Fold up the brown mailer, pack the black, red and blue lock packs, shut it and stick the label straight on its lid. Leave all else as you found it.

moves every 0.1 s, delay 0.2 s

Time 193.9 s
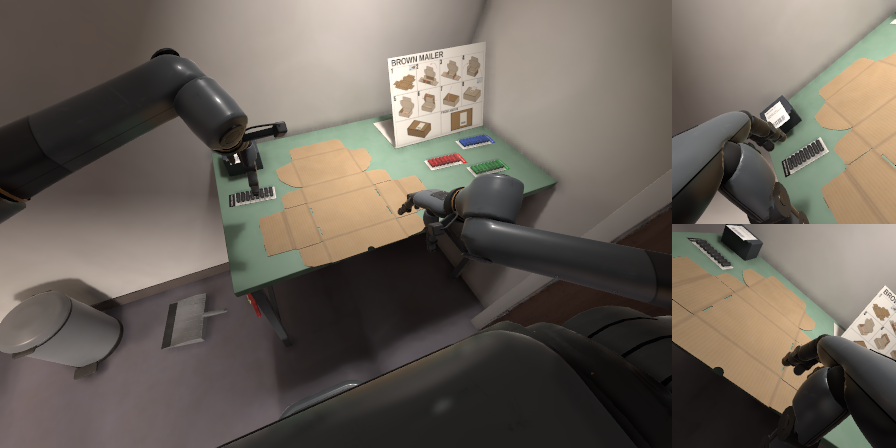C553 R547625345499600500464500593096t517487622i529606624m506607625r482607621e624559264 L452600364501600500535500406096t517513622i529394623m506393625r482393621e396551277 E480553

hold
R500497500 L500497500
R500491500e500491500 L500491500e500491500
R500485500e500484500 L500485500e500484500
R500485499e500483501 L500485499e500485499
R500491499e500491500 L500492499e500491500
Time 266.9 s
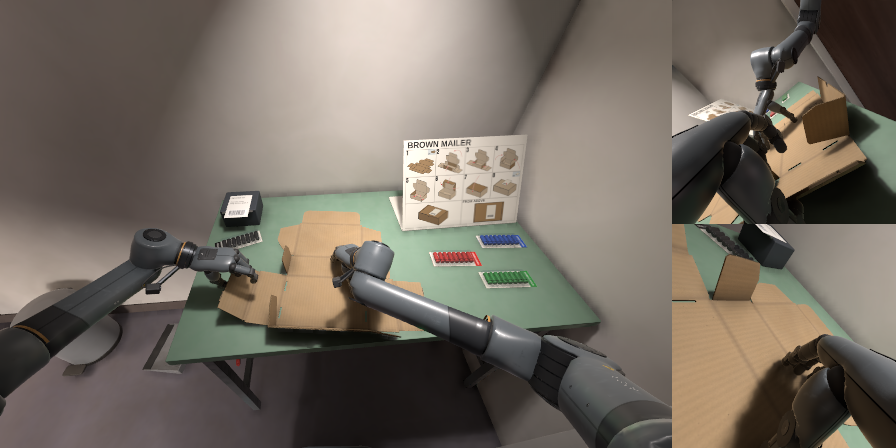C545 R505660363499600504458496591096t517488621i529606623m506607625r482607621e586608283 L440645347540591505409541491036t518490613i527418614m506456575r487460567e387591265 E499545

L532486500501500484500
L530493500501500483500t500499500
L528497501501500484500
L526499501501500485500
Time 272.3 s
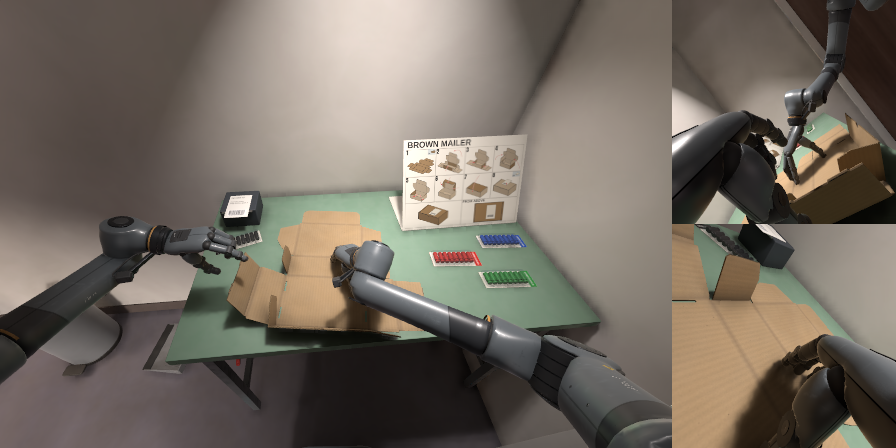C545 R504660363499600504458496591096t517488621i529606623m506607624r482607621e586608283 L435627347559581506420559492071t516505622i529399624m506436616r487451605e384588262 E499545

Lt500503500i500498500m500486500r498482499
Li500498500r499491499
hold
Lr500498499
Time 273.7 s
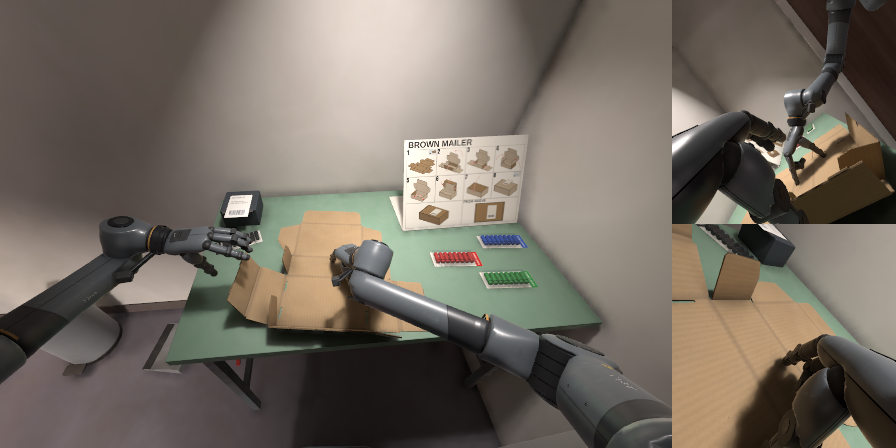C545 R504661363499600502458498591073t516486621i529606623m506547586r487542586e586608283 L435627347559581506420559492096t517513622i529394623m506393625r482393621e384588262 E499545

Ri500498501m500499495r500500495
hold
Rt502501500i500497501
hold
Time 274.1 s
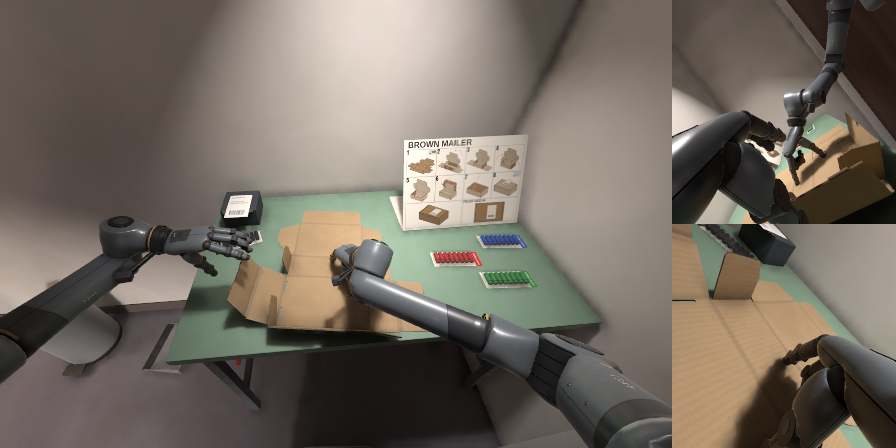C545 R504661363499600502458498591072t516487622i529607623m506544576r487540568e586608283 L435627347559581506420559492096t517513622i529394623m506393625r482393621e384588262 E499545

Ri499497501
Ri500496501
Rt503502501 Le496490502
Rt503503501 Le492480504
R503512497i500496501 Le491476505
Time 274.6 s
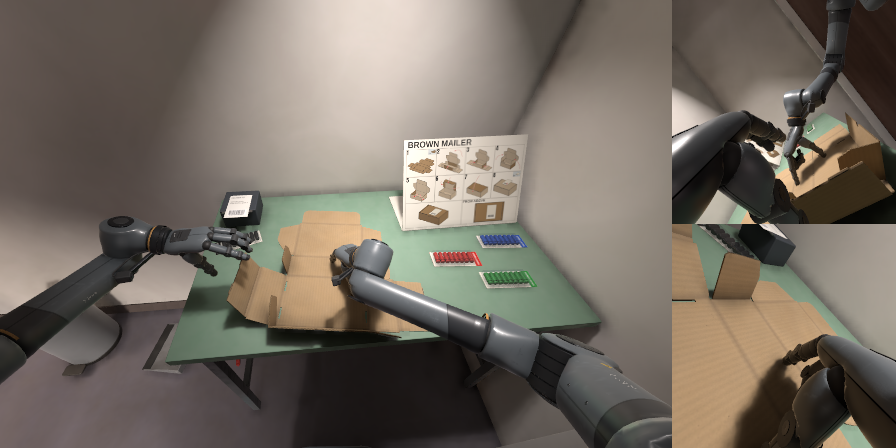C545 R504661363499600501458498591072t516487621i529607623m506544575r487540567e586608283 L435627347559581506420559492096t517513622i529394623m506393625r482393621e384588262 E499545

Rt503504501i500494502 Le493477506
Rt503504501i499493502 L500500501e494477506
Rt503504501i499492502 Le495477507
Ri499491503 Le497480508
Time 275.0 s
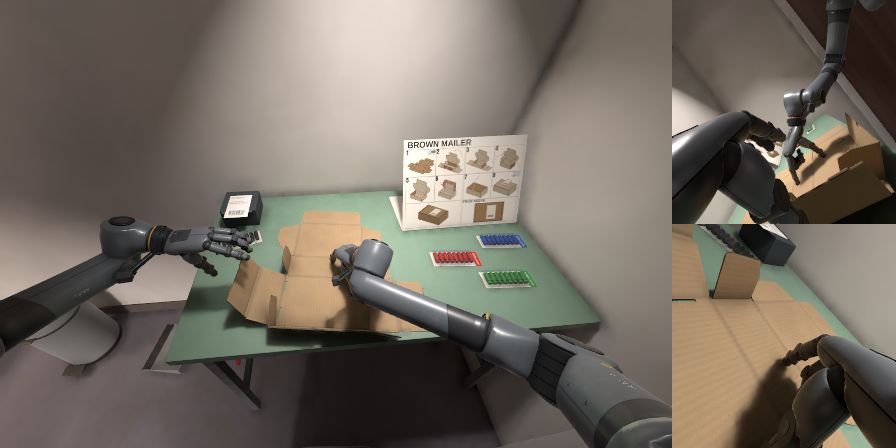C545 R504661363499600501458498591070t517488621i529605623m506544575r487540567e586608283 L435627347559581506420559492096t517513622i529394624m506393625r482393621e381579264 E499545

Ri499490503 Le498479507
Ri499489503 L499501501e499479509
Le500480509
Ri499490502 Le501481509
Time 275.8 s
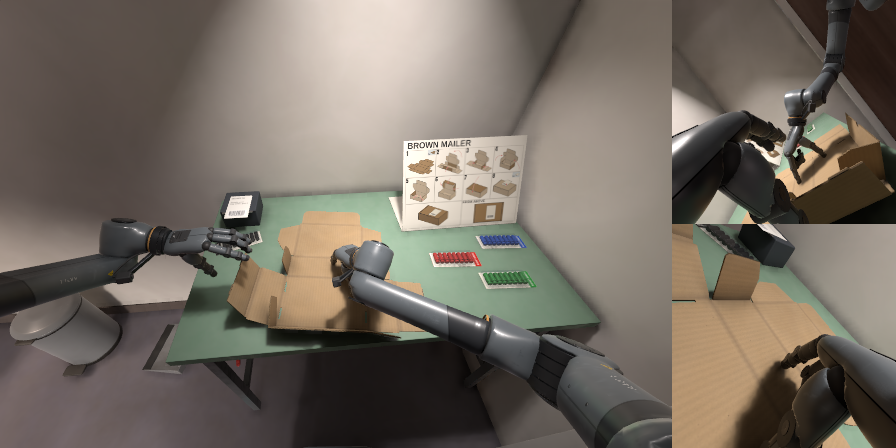C545 R504661363499600502458497591068t517487621i529601625m506544575r487540567e586608283 L435627347559581506420559492096t517513622i529394624m506393625r482393621e379561271 E499545

Ri499490502 Le504484510
Le505483509
Le507483511
Ri499490502 Le507484510
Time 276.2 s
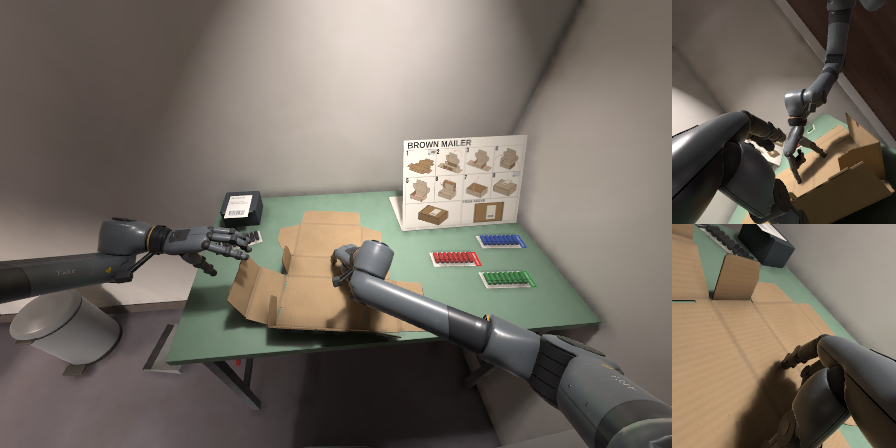C545 R504661363499600503458497591068t517487621i528600625m506544575r487540567e586608283 L435627347559581506420559492096t517513622i529394624m506393625r482393621e381554275 E499545

R504506498t501514503i499490501 L500489502
R505493498t500518500i499488499 L498467502500499501500e496479490
R506481497t500518495i499489497 L503459503498495503500
R506472495502500501500t500513490i500491491 L515467505496488506500
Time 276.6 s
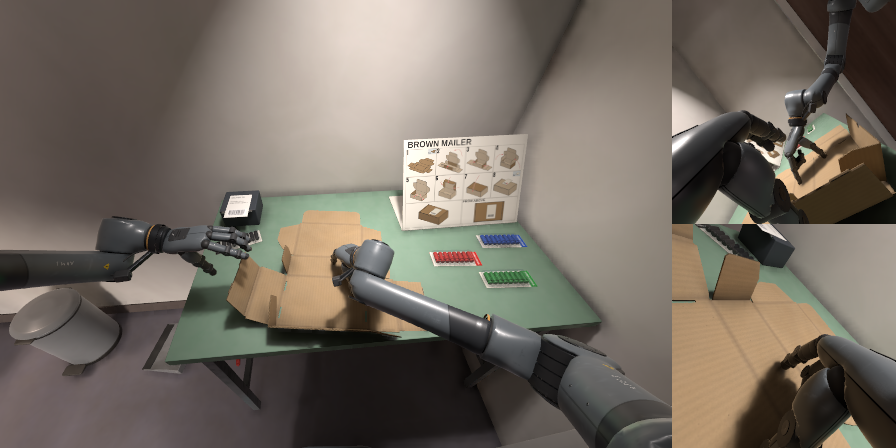C545 R505660363499600502458497591065t517489622i528599625m506544575r487540567e586607283 L435625347559581505420559492096t517513622i529394624m506393625r482393621e383547278 E499545

R507472491503500501500t500505493i500496493 L524482507494482509500
R508473488504500502500t500503495i500497493 L529494509493479511500
R509478484504499502500t500504500i500497500m500500499 L530503511492479512500
R509484479505499502500t500512498i499488499m500500497r500500497 L530505511493479511500
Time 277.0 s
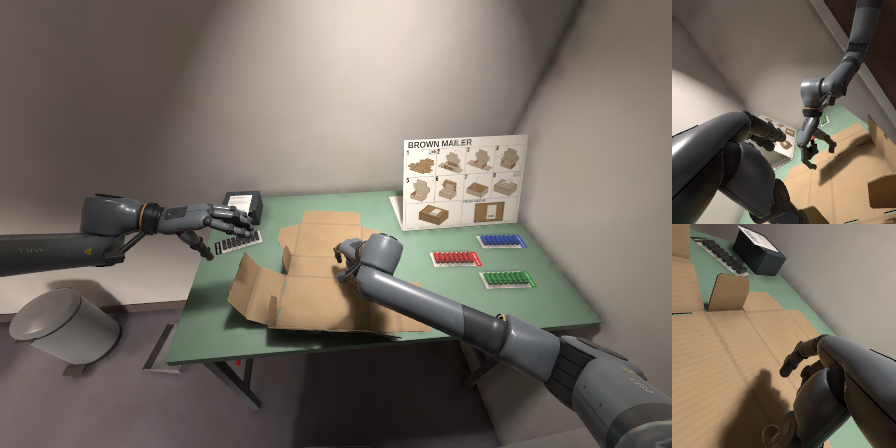C545 R507650360498600505459495591037t518510615i527583618m506544575r487540567e591606281 L440612349550586510417551475096t517513622i529394624m506393625r482393621e380537270 E499545

R509488475506499503500t500499499i500500498m500501500r500501500e521498476 L531505511493479511500
R510490471507499503500m500500501r500500501 L531505510493478512500
R511491470507499503500 L531504511493478512500
R511493471507499504500 L531504512493479511500
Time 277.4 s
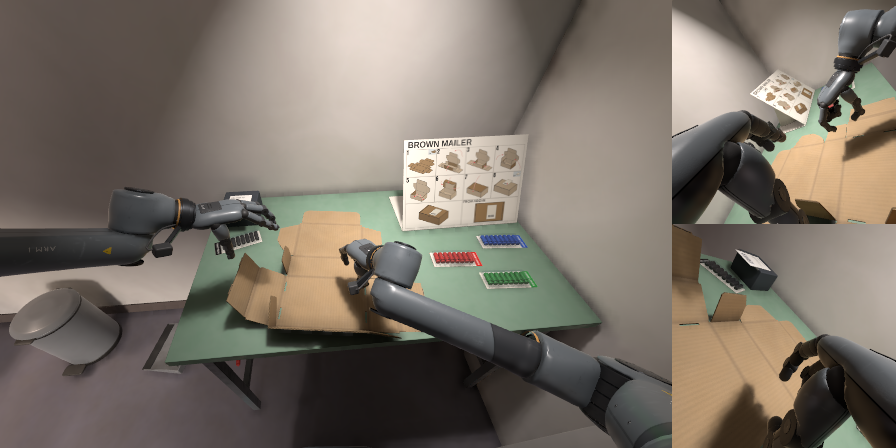C545 R511642351494599513458486590026t518517613i526576616m506544573r487540565e600605272 L453614354531594511423532444096t517513622i529394624m506393625r482393621e382533270 E499545

R510493471507499504500 L530510512494479511500e534477536
R510493471507499503500 L530518511494480512500e537489539
R510493471507499503500 L526530508495485510500e531506537
R510494470507499503500 L520543503497492506500
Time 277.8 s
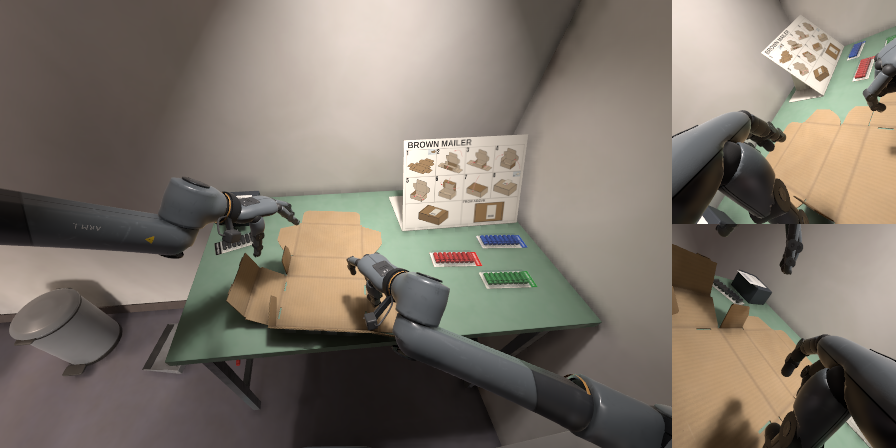C545 R516638339488596524458473587036t518510613i527582614m506544575r487540567e608604257 L465616359511599507442513419096t517513622i529394624m506393625r482393621e393524283 E499545

R509498474507499504500 L514551501499497502500
R507504481507499504500 L511553499
R507510484507499503500 L510554499
R509513483507499503500 L511554499
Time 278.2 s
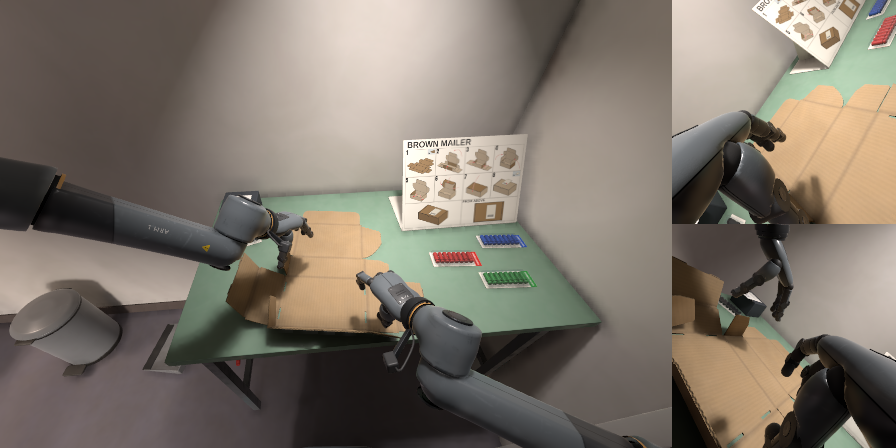C545 R520635327482592534459462583036t518510613i527582614m506544575r487540567e613601239 L474633361501600502455502411096t517513622i529394624m506393625r482393621e402532297 E499545

R509514481506499503500 L509547499500500500500
R508515480504499502500 L504534499
R506515483503499501500 L501523499e503520501
R504515489 L500518499501500499500e502516500
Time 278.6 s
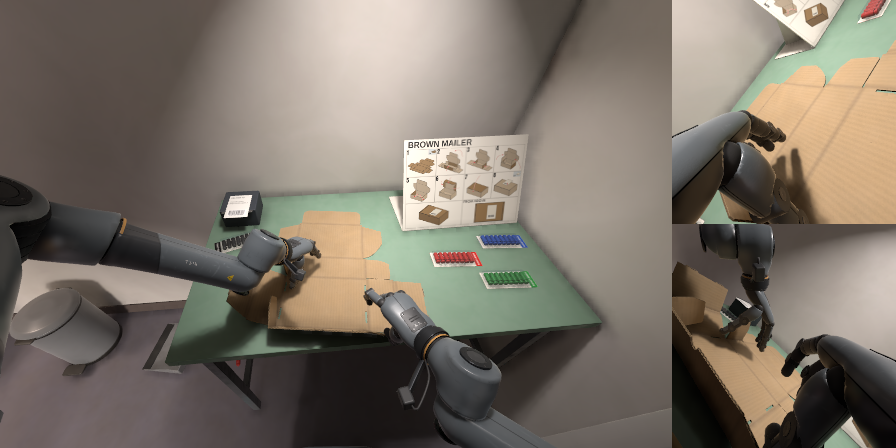C545 R524640319478588543459452578036t518510613i527582614m506544575r487540567e611601220 L478655361501600502455502411096t517513622i529394624m506393625r482393621e405552302 E499545

R502518498501500501500e486508486 L500514499
R502524507e484514495 L499511499m500499500
R503520515499496500500 L499511500
R506504523499489500500
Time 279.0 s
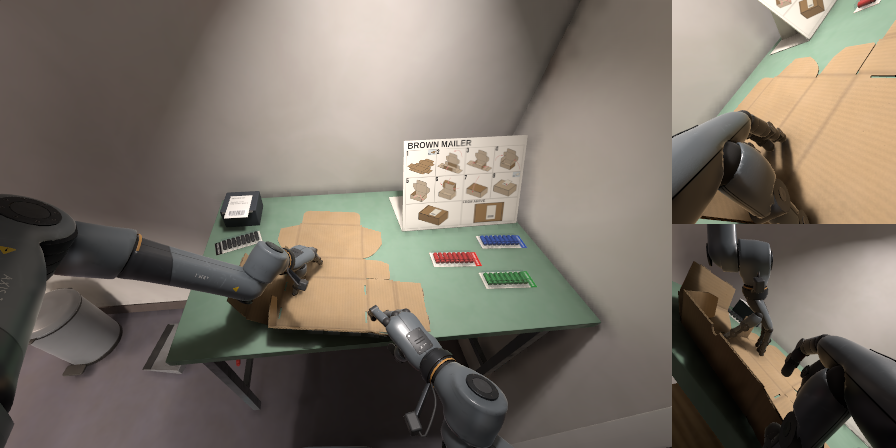C545 R526646315476586546459448575036t518510613i527582614m506544575r487540567e604602209 L479661362502600504455504411096t516513621i529394624m506393625r482393621e406559303 E499545

R505493528498484499500 Lt501499501
R499490531495482497500
R492491531494483496500 Lt501498501m500498500
R485493529494484495500t499501500 Lt502497501
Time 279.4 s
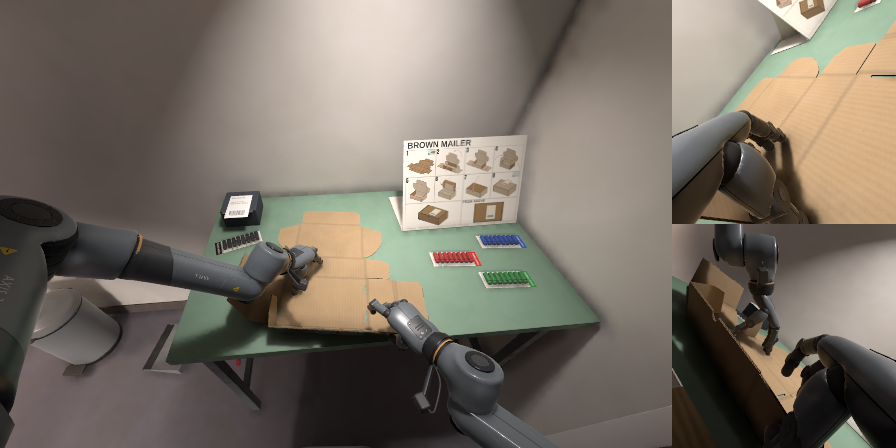C545 R527649323470586541449449569036t518510613i527582614m506544575r487540567e612600224 L479661362502600504455505411096t516514621i529394624m506394624r482393621e406559303 E499545

R478494524495484495500e506465572 Lt502496501
R473495519495484494500e496469566 Lm500497501
R473497513496485495500 Lt502495502
R484499507498491497500 Lm500497501
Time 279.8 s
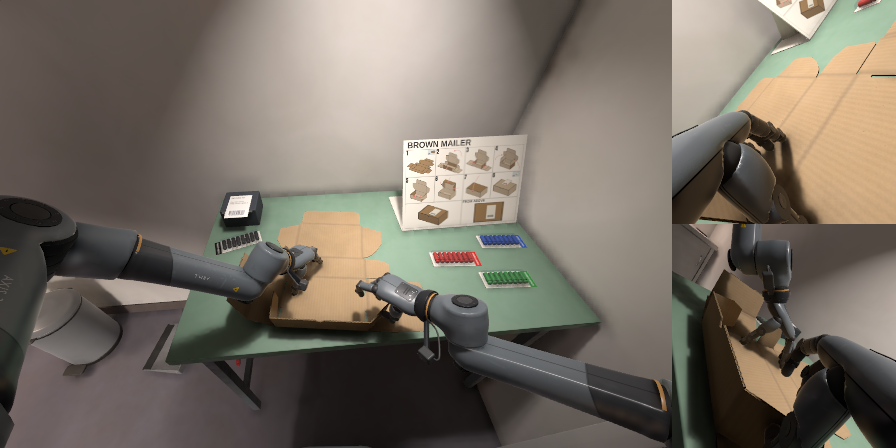C545 R520647334468591526429459557036t517510613i527582614m506544575r487540567e620585259 L479661362501600504455504411096t516515621i529394624m506394624r482393621e406559303 E499545

Lt502495502
R500500502t500501500 L499511499
Lt502494502m500496500
hold
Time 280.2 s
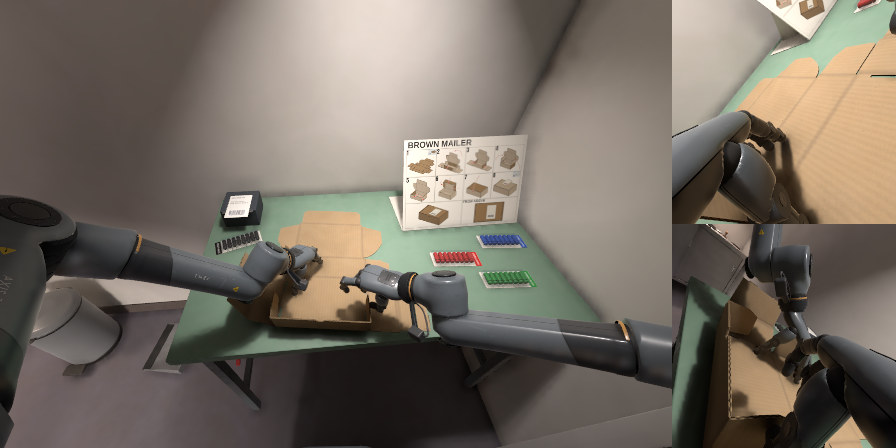C545 R514646336470594518420465548036t517510613i527582614m506544575r487540567e618577274 L479661362502600504455505411096t517514621i529394624m506394625r482393621e406559303 E499545

R497501503499499500500
R485502500499494500500
R473504497499487499500
R470507491500484499500 Lt502494502
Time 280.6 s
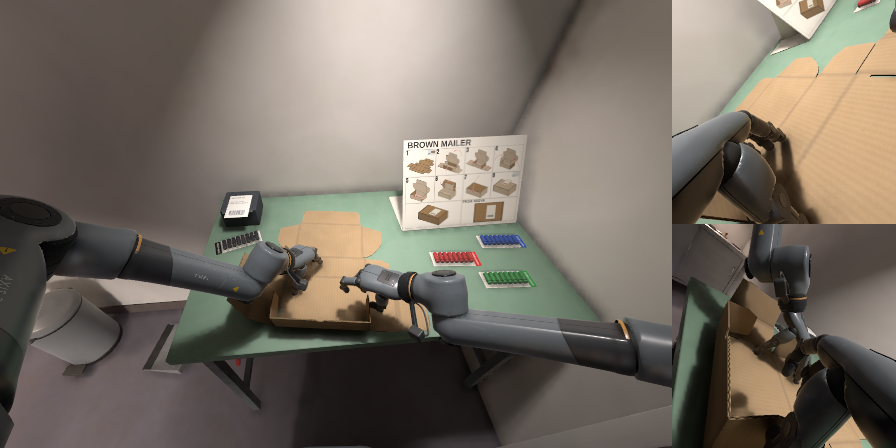C545 R513646336470594518419465548036t517510613i527582614m506544575r487540567e618577275 L479661362501600504455504411096t517514622i529394624m506393625r482393621e406559303 E499545

R471508486500485500500
R477510481499488500500t501501499
R484510479499492500500 Lt503494502
R491508485499496500500
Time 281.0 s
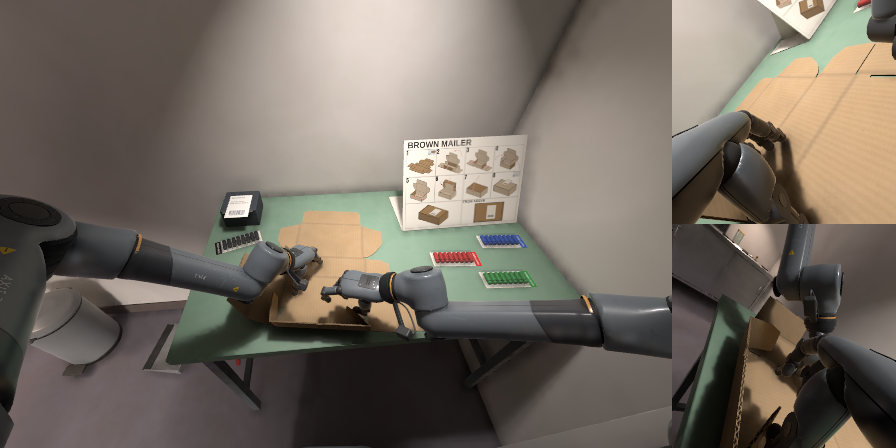C545 R501648331467594512411465529036t516511613i527582614m506544575r487540567e611575286 L479661362502600504455504411096t517514622i529394624m506393624r482393621e406559303 E499545

R497504495 Lt503493502m500496500
R505497511500502500500
R513492524500505500500t501500501
R521491527500510500500
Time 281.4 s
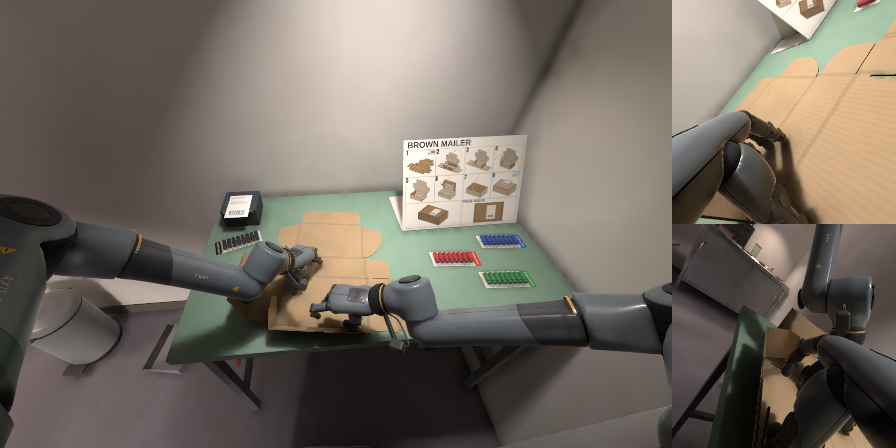C545 R497651324467594508409466523035t517511612i527582614m506544575r487540567e609576288 L479661362501600504455504411096t517514622i529394624m506393624r482393621e406559303 E499545

R526492523499515500500t500499501
R530495517500516501500
R531498511501516501500 Lt503492503
R530500503501515502500 Lm500496501
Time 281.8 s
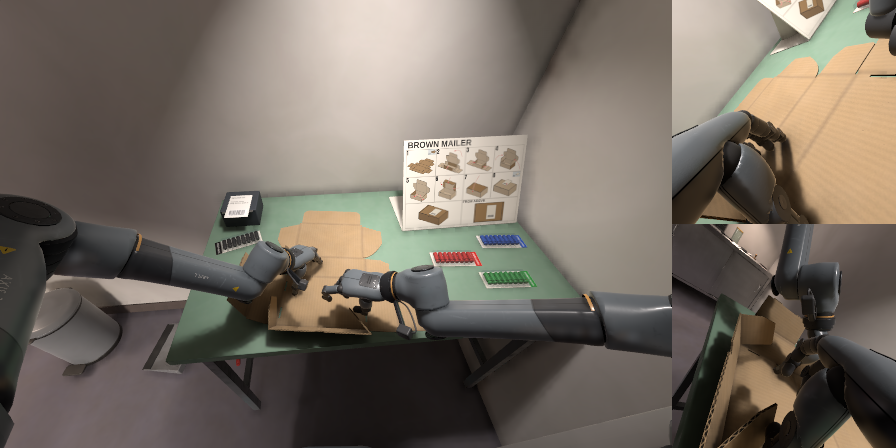C545 R505647334469594513413466536035t518511613i527582614m506544575r487540567e613574284 L479661362501600504455504411096t517514621i529394624m506393624r482393621e406559303 E499545

R530501498502514504500
R535497503
R539493512501501499500
R530495523499496497500
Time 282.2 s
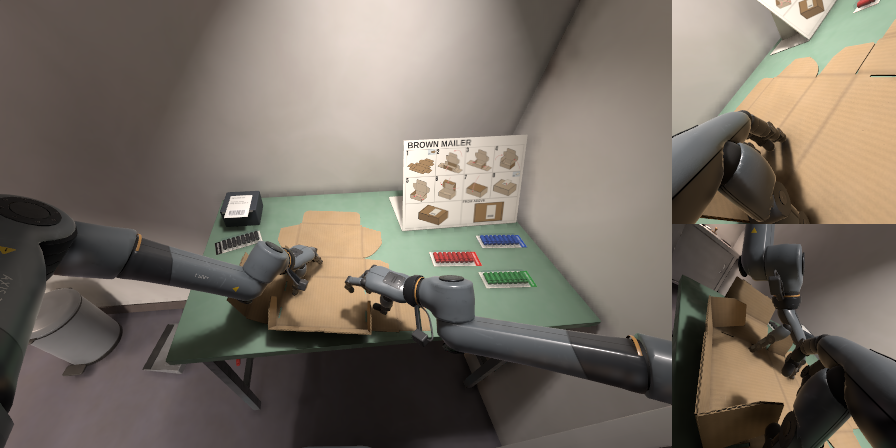C545 R518645335469592521425462553036t517511613i527582614m506544575r487540567e620581266 L479661362501600504455504411096t517513622i529394624m506393625r482393621e406559303 E499545

R518501530497493495500 Lm500498499
R512502535496491494500
R511503539495490492500e482468548
R509505542495489491500 Lm500498500
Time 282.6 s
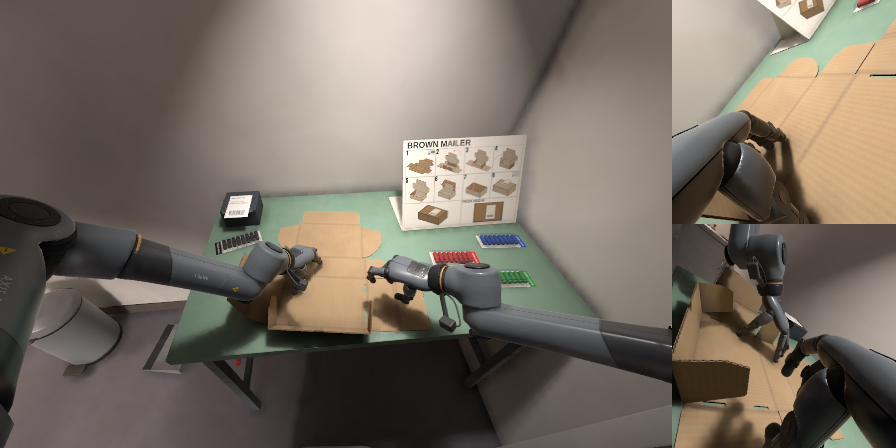C545 R530644343471594520421465550036t517511613i527582614m506544575r487540567e622569270 L478661362501600504455504411096t517512622i529394624m506392625r482393621e405559303 E499545

R508508544494487490500
R507509547494486490500 Lm500499500
R502519539496489491500
R497531525497493494500
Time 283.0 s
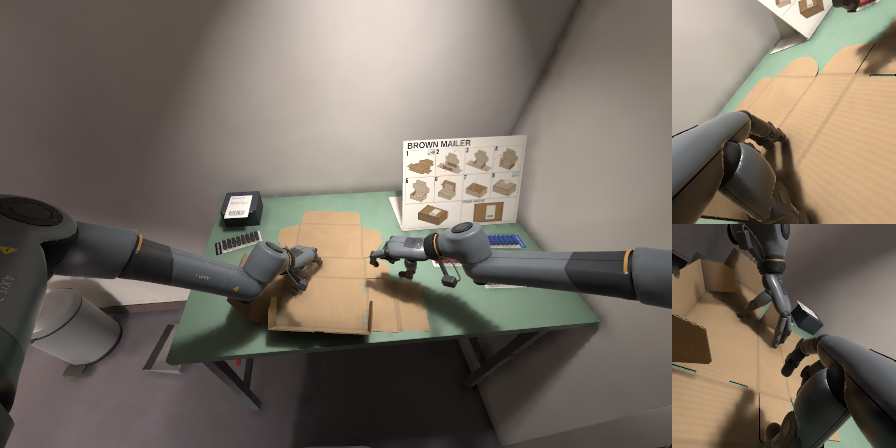C545 R535646360481598509410479538036t517511613i527582614m506544575r487540567e612558290 L478662362501600504455504411096t517513622i529394624m506392624r482393621e406559303 E499545

R497532513 Lm500499501
R499525505500500499500 Lt502493502
R500518502
R500513502
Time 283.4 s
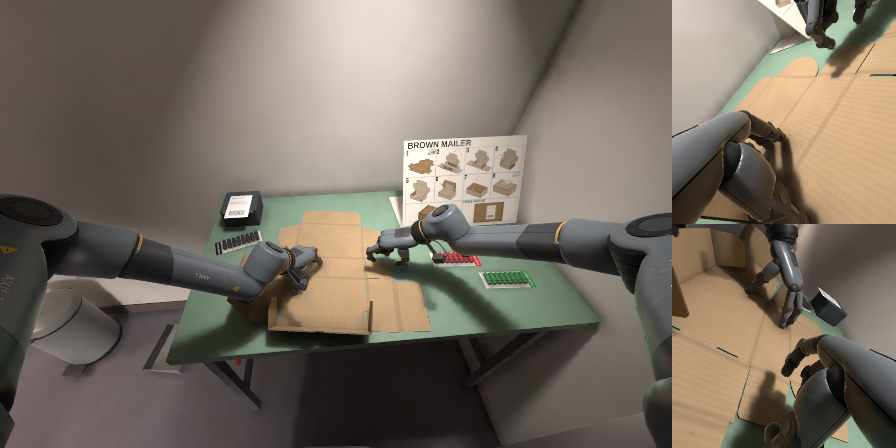C545 R535656371489599502404489527036t517511613i527582614m506544575r487540567e598564302 L479662362501600504455504411096t517513622i529394624m506392624r482393621e406559303 E499545

R500509502 Lm500500501
R500507502
hold
Lt502492503
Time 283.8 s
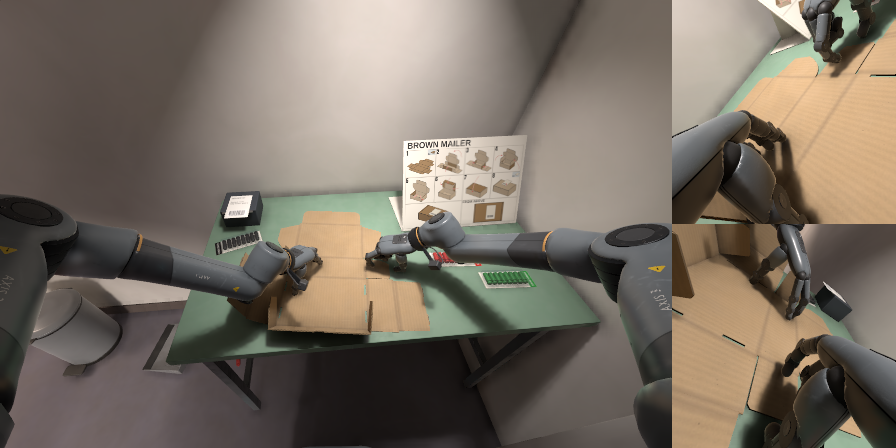C545 R535662371490599503404489528036t517511613i527582614m506544575r487540567e597568303 L479662362501600504455504411096t517514622i529394624m506392624r482393621e406559303 E499545

hold
Lt503491503m500500501
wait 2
R500503502 Lm500501501
R500504504
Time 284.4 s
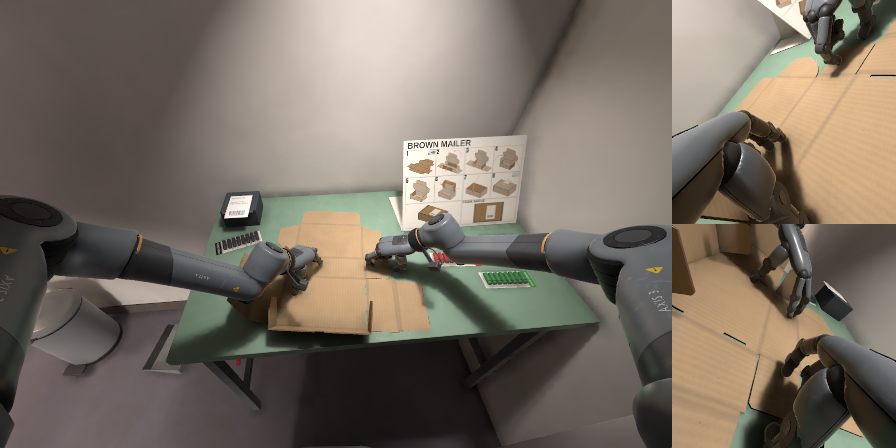C545 R535663371490599503404489528036t517511613i527582614m506544575r487540567e597568303 L479661362501600504455504411096t517513622i529394624m506392625r482393621e406559303 E499545

R500504504
Rt499500500
Lm500501500
Lt502491503
hold
R498503502 Lm500502501
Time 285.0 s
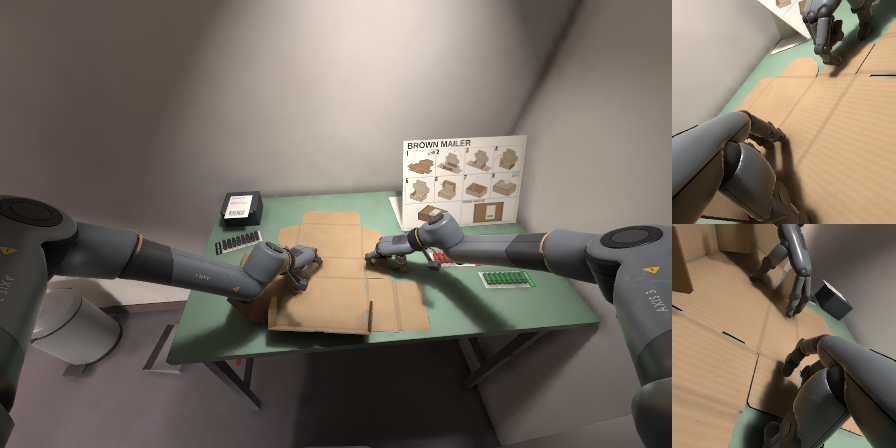C545 R535663372490599503405490528035t518511613i527582614m506544575r487540567e596569303 L479662362501600504455504411096t517513622i529394624m506392625r482393621e406559303 E499545

R495503502t498499500
R492503502
R490503502
R491503502t500500501
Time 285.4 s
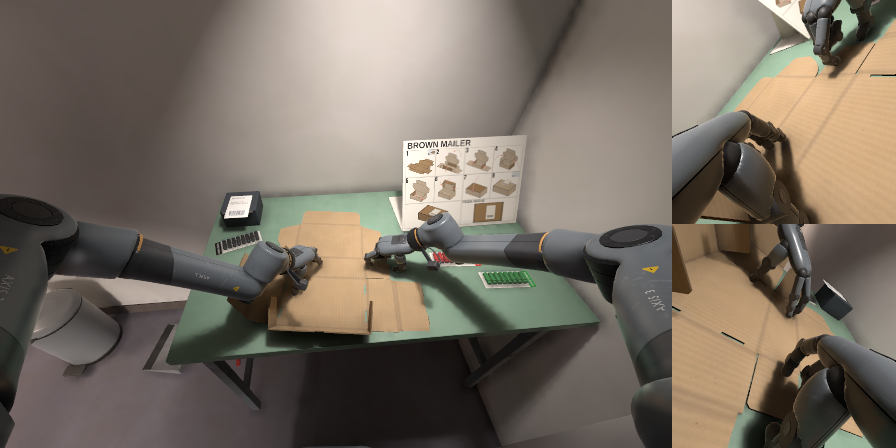C545 R534663372490599503405490528036t517511612i527582614m506544575r487540567e596569303 L479662362501600504455504411096t517513622i529394624m506392624r482393621e406559303 E499545

R492503502
R495501502
R496500501 Lm500503502
R497499502t502501500
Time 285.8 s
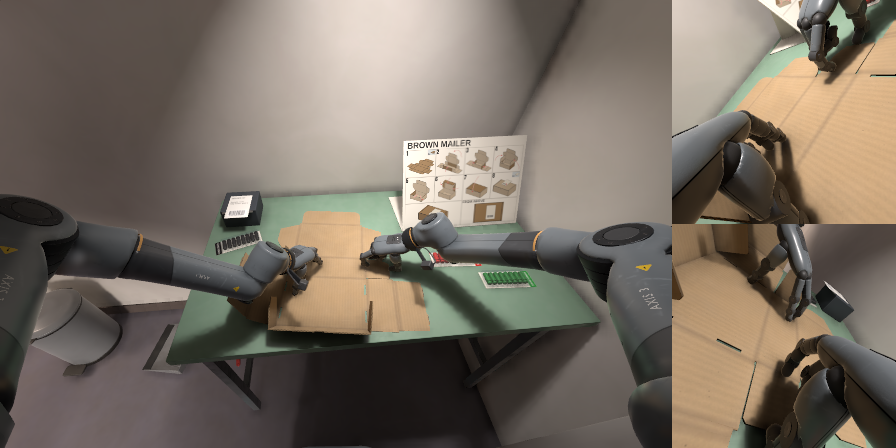C545 R531663372490599503405490528037t516510613i527582614m506544575r487540567e594569304 L479662362501600504455504411096t517513622i529394624m506392624r482393621e406559303 E499545

R498497502t502502500
hold
Rt502503499 Lt503491503m500503501
hold
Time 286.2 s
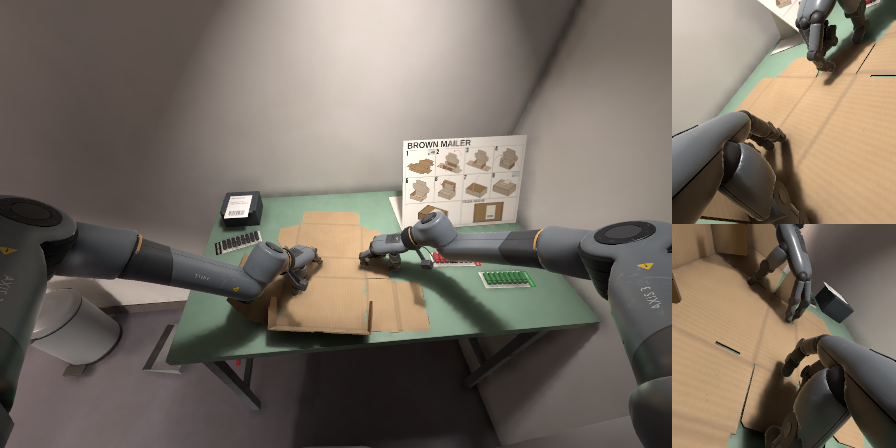C545 R530662372490599503404490528037t516509614i527582614m506544575r487540567e594568304 L479661362501600504455504411096t517513622i529394624m506393625r482393621e406559303 E499545

Rt502503499
Rt502503499
R496500501 Lt503490503
Rt503503498
R495497502
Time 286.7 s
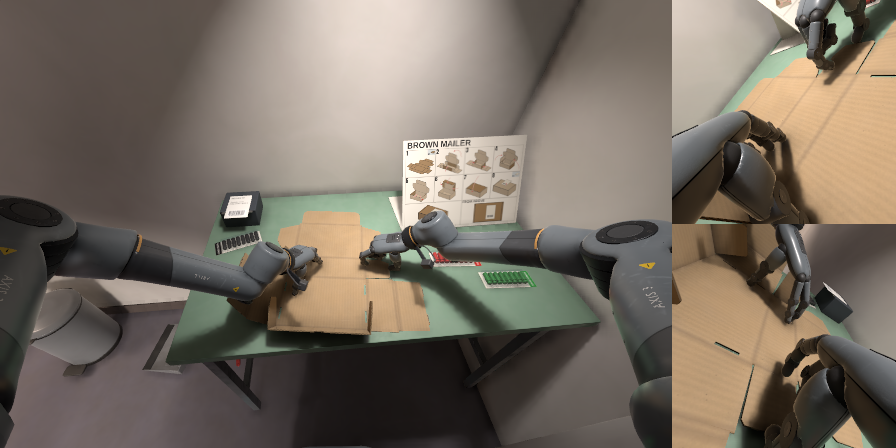C545 R530661372490599503404490528037t516510613i527582614m506544575r487540567e594568304 L478661362501600504455504411096t517513622i529394624m506393625r482393621e405559303 E499545

R494494502
R493492501t502504498
R493492501t502504499
R492492501
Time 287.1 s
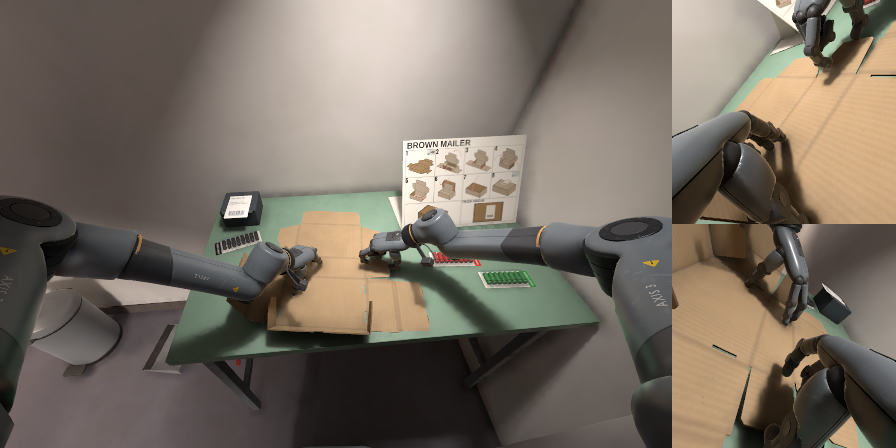C545 R530659372490599503404490528037t517509613i527582614m506544575r487540567e594567304 L478661362501600504455504411096t517514622i529394624m506393625r482393621e405559303 E499545

R491493501t502504499
R490494501 Lm500502501
R489494501t502505498
R488494501 Lt503489503
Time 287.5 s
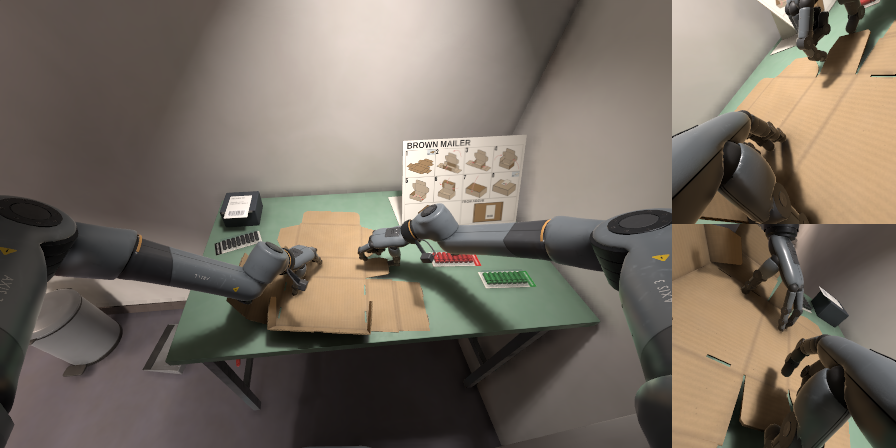C545 R529656372491599503404490528037t517509613i527582614m506544575r487540567e595564304 L478662362501600504455504411096t517514622i529394624m506393625r482393621e405559303 E499545

R489496501
R499504501t503506499
R512514500 Lm500503500
R518521500501500506500
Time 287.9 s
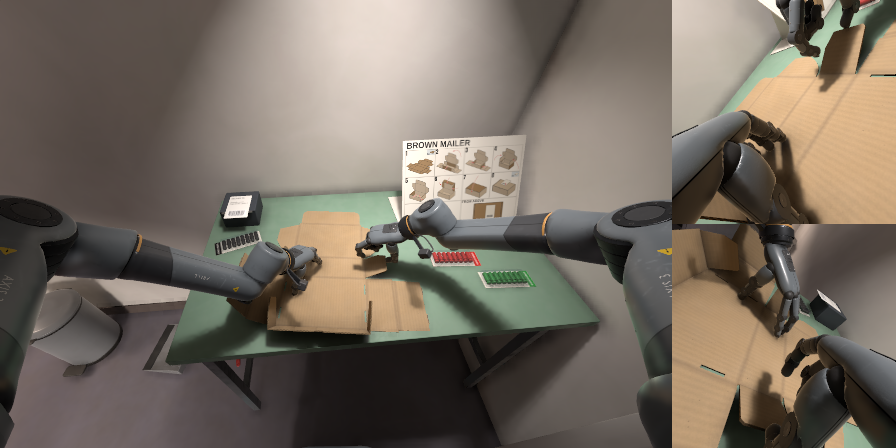C545 R527652372491600503404490527036t517510612i527582614m506544575r487540567e595561305 L478662362501600504455504411096t517513622i529394624m506392625r482393621e405559303 E499545

R517523500503500511500
R512518500503501511500t498497501 Lm500504501
R505511501503501510500t498496501 L499511499t502489503m500504502
R497505502502500507500t498496501
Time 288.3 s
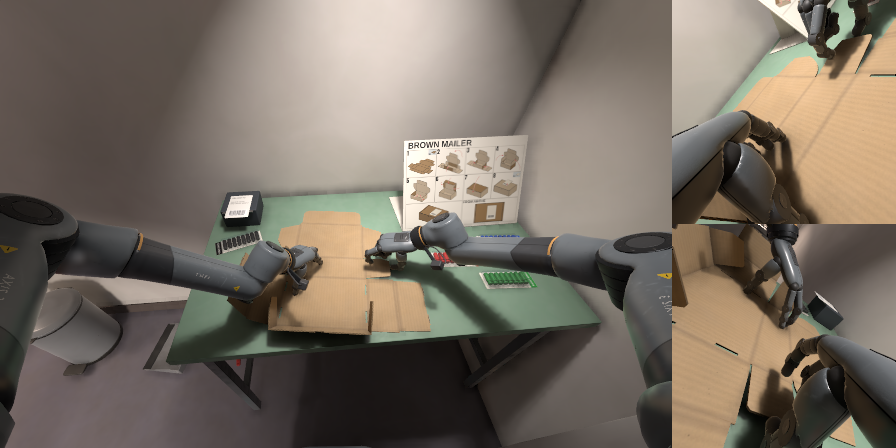C545 R534660371481598506406480527031t520515612i527582614m506544575r487540567e599569300 L479662362501600503454504411096t517513622i529394624m506392624r482393621e406559303 E499545

R492502502501500505500
R488501502501500504500
R488501502501500503500 Lt502488503
R489493502501500502500 Lm500505502
